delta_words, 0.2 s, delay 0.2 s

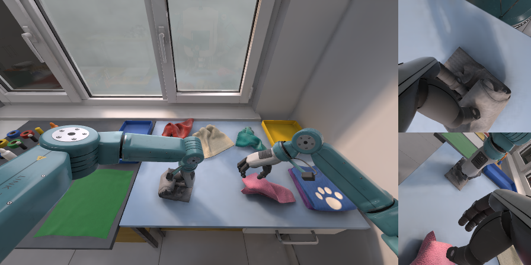R 198 485 287, 0 100 0, -98 0 21, 40, tips 15 19 124, 21 74 125, 4 75 126. L -105 545 294, -74 64 22, -62 -77 17, 8, tips 16 -29 125, 22 -53 126, 4 -53 125. Base. Head 0 43. Camera 1303, 0 68 73, 100 0 0

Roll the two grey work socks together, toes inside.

R right 0 tipaway 0 close 1t500500500i500500500m500499500 L right 10 down 7 near 3 tipaway 1 cw 2 tipleft 5 close 8t500485496i498508497m500504499 B500500500
